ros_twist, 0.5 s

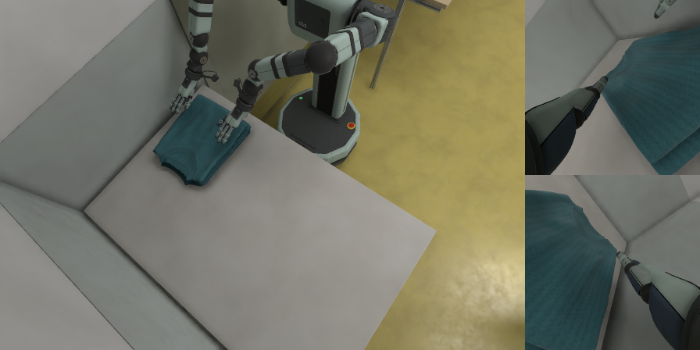R 566 -291 109, 10 -2 -100, 98 -14 10, 25, tips 47 87 63, 23 121 81, 4 129 86, -15 122 81. L 558 -69 110, 6 -11 -99, -99 11 -7, 25, tips 47 -87 62, 22 -120 82, 4 -129 86, -15 -122 82. Base. Camera 911 486 1154, -23 -30 -93, -60 79 -11

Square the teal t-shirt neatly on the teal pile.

right_twist: {linear: {x: 0.062, y: 0.020, z: 0.114}, angular: {x: 0.05, y: 0.43, z: 0.12}}
right_gripper: {position: 0.025}
right_thumb: {thumb_x: 0.000, thumb_y: 0.000, thumb_z: 0.000}
right_index: {index_x: 0.000, index_y: 0.000, index_z: 0.000}
right_middle: {middle_x: 0.000, middle_y: 0.000, middle_z: 0.000}
right_ring: {ring_x: 0.000, ring_y: 0.000, ring_z: 0.000}
left_twist: {linear: {x: 0.035, y: 0.031, z: 0.110}, angular: {x: -0.10, y: 0.46, z: 0.11}}
left_gripper: {position: 0.025}
left_thumb: {thumb_x: 0.000, thumb_y: 0.000, thumb_z: 0.000}
left_index: {index_x: 0.000, index_y: 0.001, index_z: 0.001}
left_middle: {middle_x: 0.000, middle_y: 0.000, middle_z: 0.000}
left_ring: {ring_x: 0.000, ring_y: 0.000, ring_z: 0.000}
cmd_vel: {linear: {x: 0.000, y: 0.000}, angular: {z: 0.000}}
